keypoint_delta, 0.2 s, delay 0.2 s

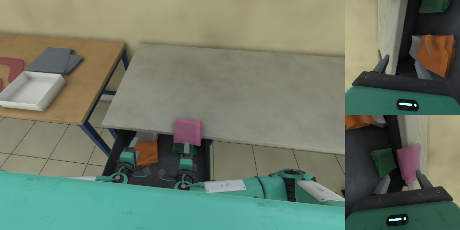R 62 663 268, 11 42 90, 4 -91 42, 74. L -167 667 296, 11 42 90, -4 91 -41, 74. Base. Head 6 54. Camera 1470, 0 81 58, 100 0 0

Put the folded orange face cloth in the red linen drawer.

R500510504499503502500482504 L500500500
